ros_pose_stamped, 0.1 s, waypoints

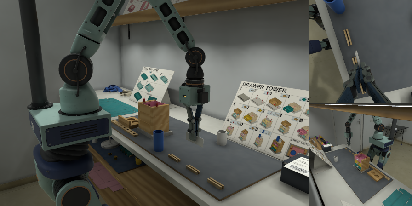R 368 -224 134, 1 -1 -100, 100 0 1, 2. Base. Camera -213 -849 466, 53 81 -24, 83 -55 -1
pose: {position: {x: 0.3677, y: -0.2238, z: 0.1344}, orientation: {x: 0.706, y: 0.708, z: -0.002, w: 0.007}}
gripper: {position: 0.0018}
base: {forward: 0.0000, left: 0.0000, turn_left: 0.000}

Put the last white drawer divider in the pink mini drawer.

pose: {position: {x: 0.3870, y: -0.1282, z: 0.1699}, orientation: {x: 0.712, y: 0.702, z: -0.003, w: 0.001}}
gripper: {position: 0.0000}
base: {forward: 0.0002, left: -0.0003, turn_left: 0.000}
